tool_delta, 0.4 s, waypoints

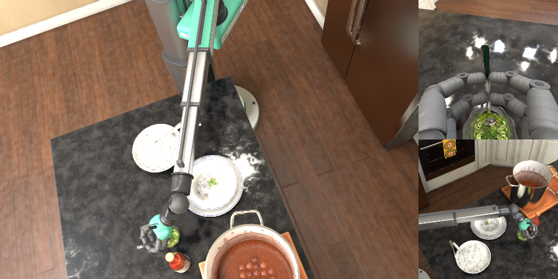R -457 1419 240, -61 64 -46, -58 3 81, 4, tips 18 -11 130, 18 9 130, -18 8 131, -18 -9 131. Camera 1526, -14 90 42, 99 15 0

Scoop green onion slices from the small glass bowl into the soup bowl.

R484500492500495500496t500502499i500497499m500496498r500505498
